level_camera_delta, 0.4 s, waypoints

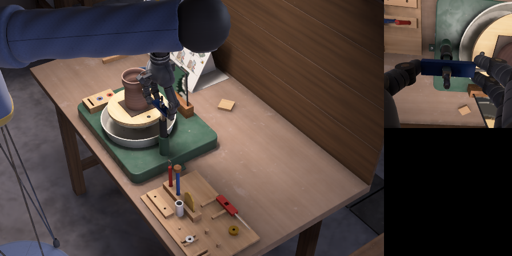R -101 1092 1376, -1 100 2, -58 -2 81, 79, tips 0 -51 176, 15 50 178, -15 50 178. Base. Camera 2106, 0 65 76, 100 0 0

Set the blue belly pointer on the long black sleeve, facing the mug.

R500537500501500499485t500513499i500489499m500490499 B500500500
